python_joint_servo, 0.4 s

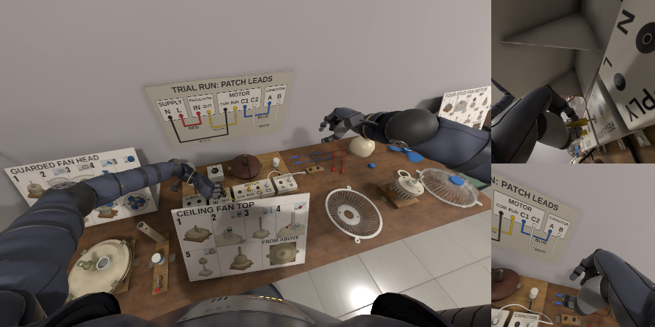R joints 84 76 -81 126 51 -49 67, 539 -250 374, 30 26 -92, 95 0 31, 14, tips 15 26 125, 15 68 126, 7 43 74, -10 40 66, -21 39 60. L joints 59 38 -93 66 -31 67 3, 495 98 87, 30 -76 -58, 91 42 -7, 1, tips 14 -34 124, 16 -56 126, 7 -45 63, -10 -42 56, -22 -42 51. Torso joints 807. Base. Head 0 50. Camera 126 0 714, 64 0 -76, 0 -100 0
right.servo_j([1.461, 1.326, -1.417, 2.202, 0.882, -0.860, 1.172])
right.gripper.move(0.014)
right.move_thumb(0.015, 0.026, 0.125)
right.move_index(0.015, 0.068, 0.126)
right.move_middle(0.007, 0.043, 0.074)
right.move_ring(-0.010, 0.040, 0.066)
right.move_little(-0.021, 0.039, 0.060)
left.servo_j([1.024, 0.659, -1.630, 1.153, -0.542, 1.164, 0.044])
left.gripper.move(0.001)
left.move_thumb(0.014, -0.034, 0.124)
left.move_index(0.016, -0.056, 0.126)
left.move_middle(0.007, -0.045, 0.063)
left.move_ring(-0.010, -0.042, 0.056)
left.move_little(-0.022, -0.042, 0.051)
torso.move(0.807)
base.move(0.000, 0.000, 0.000)
head.move(0.001, 0.871)

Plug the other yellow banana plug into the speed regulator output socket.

right.servo_j([1.461, 1.323, -1.417, 2.198, 0.883, -0.861, 1.171])
right.move_little(-0.021, 0.039, 0.059)
left.servo_j([1.020, 0.655, -1.631, 1.146, -0.544, 1.163, 0.041])
left.gripper.move(0.000)
left.move_thumb(0.017, -0.050, 0.118)
left.move_index(0.019, -0.039, 0.118)
left.move_ring(-0.010, -0.043, 0.056)
left.move_little(-0.021, -0.042, 0.051)
head.move(0.001, 0.870)
